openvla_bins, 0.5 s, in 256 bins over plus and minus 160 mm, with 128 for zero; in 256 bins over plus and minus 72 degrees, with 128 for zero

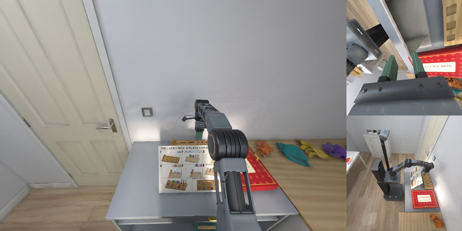R 157 126 709, -4 98 20, 23 -19 95, 36. Base. Camera 808, 0 -85 -53

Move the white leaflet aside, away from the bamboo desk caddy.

104 152 137 114 107 121 98 128 128 128
